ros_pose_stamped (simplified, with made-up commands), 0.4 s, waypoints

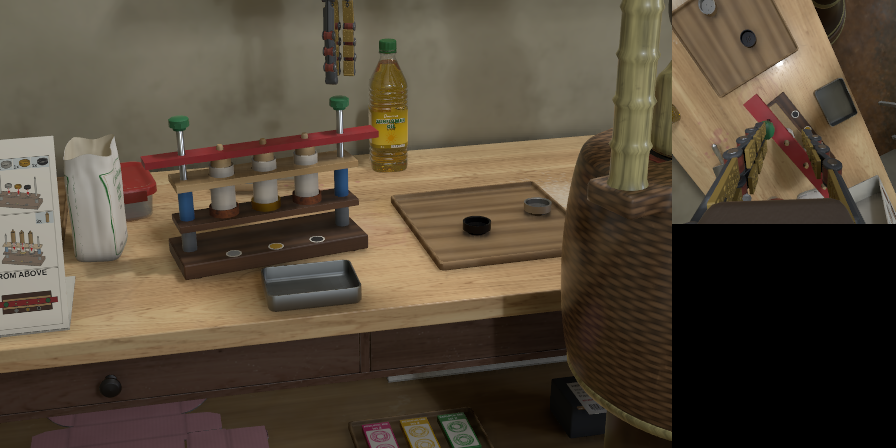R 598 261 326, -2 0 -100, -73 69 2, 50. Camera -885 1020 742, 82 -42 -39, -46 -89 -3
pose: {position: {x: 0.5985, y: 0.2612, z: 0.3259}, orientation: {x: 0.396, y: -0.918, z: -0.006, w: 0.008}}
gripper: {position: 0.0504}

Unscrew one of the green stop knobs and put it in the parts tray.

pose: {position: {x: 0.6306, y: 0.2460, z: 0.3083}, orientation: {x: 0.396, y: -0.918, z: -0.002, w: 0.004}}
